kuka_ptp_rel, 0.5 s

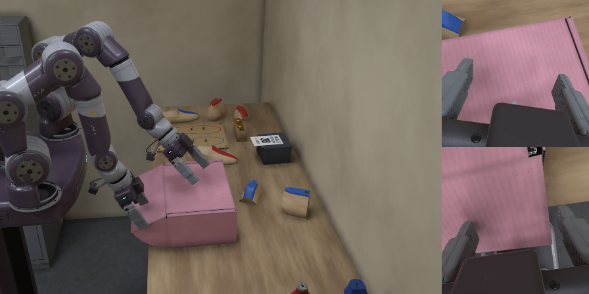R joints -16 -8 56 125 1 -17 16, 325 -113 109, 39 11 -92, 2 -99 -11, 94. L joints -24 6 51 96 -2 -16 4, 498 -7 175, 63 -29 -72, -39 -92 3, 94. Torso joints 718. Base. Camera 421 -1293 949, 10 88 -47, 99 -11 0

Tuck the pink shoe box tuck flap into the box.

R: PTP_REL {A1 -14.90, A2 12.40, A3 -10.13, A4 1.16, A5 31.76, A6 0.05, A7 -18.32}
L: PTP_REL {A1 -1.58, A2 12.43, A3 -2.89, A4 -11.88, A5 7.65, A6 1.90, A7 -8.55}
